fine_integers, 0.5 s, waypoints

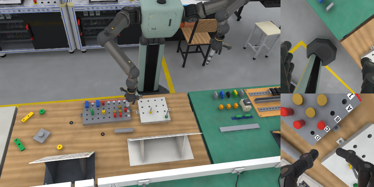R 601 -266 121, 0 0 -100, -79 62 0, 33, tips 0 -26 145, 23 102 129, 0 24 146, -23 102 129. L 404 329 355, 0 0 -100, 72 -69 0, 126, tips 0 76 145, 23 -74 147, 0 -74 147, -23 -74 147. Base. Camera 1535 -375 1379, -63 11 -77, 13 99 4
60057,-26605,12066,-13732,28244,-60,3251,0,-2596,14459,2303,10246,12937,0,2425,14645,-2303,10242,12916,40442,32874,35468,-28864,-12362,-12,12610,0,7573,14486,2303,-7407,14654,0,-7407,14654,-2303,-7407,14654,0,0,0

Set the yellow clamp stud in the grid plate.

61108,-12541,8962,-15728,27099,37,3477,0,-2698,14460,2303,10207,13005,0,2524,14645,-2303,10158,12975,40459,33029,35369,-28864,-12363,-2,12610,0,7575,14486,2303,-7408,14653,0,-7408,14653,-2303,-7408,14653,-1,-9,-2
